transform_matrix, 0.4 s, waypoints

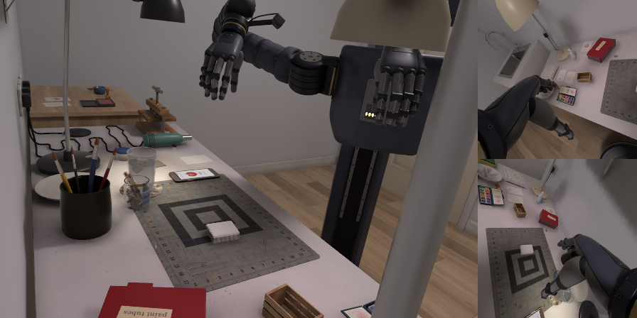R 327 -390 314, 0 0 -100, 100 0 0, 96, tips 15 -12 123, 21 106 124, 4 106 125, -13 107 122, -28 104 102. L 437 -58 338, 0 0 -100, -100 0 0, 96, tips 15 12 123, 21 -106 124, 4 -106 125, -13 -107 122, -28 -104 102. Camera 1129 -154 454, -91 -21 -35, -27 96 11
right matrix: 0.000 1.000 0.000 0.327 1.000 0.000 0.001 -0.390 0.001 0.000 -1.000 0.314; gripper: 0.096; thumb: 0.015 -0.012 0.123; index: 0.021 0.106 0.124; middle: 0.004 0.106 0.125; ring: -0.013 0.107 0.122; little: -0.028 0.104 0.102
left matrix: 0.002 -1.000 0.000 0.437 -1.000 -0.002 -0.001 -0.058 0.001 0.000 -1.000 0.338; gripper: 0.096; thumb: 0.015 0.012 0.123; index: 0.021 -0.106 0.124; middle: 0.004 -0.106 0.125; ring: -0.013 -0.107 0.122; little: -0.028 -0.104 0.102

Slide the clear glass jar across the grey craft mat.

right matrix: 0.000 1.000 0.000 0.327 1.000 0.000 0.000 -0.391 0.000 0.000 -1.000 0.288
left matrix: 0.002 -1.000 0.000 0.438 -1.000 -0.002 -0.001 -0.057 0.001 0.000 -1.000 0.310
